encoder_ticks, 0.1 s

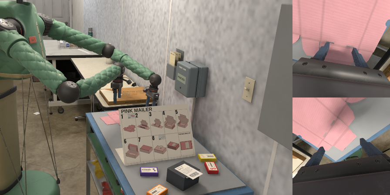R joints 60 21 -78 101 62 -95 76, 688 78 172, 0 0 -100, 0 -100 0, 110. L joints 64 36 -81 70 80 -79 -110, 891 276 64, -12 -9 -99, -62 79 0, 70. Torso joints 857. Base. Camera 1149 -1908 893, -12 94 -33, 99 15 6
2734,2284,1159,3199,2758,962,2914,110,2773,2459,1127,2840,2961,1152,800,70,857,0,0,2048

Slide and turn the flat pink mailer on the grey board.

2734,2284,1159,3198,2759,963,2913,110,2761,2435,1150,2770,3032,1114,737,70,857,0,0,2048
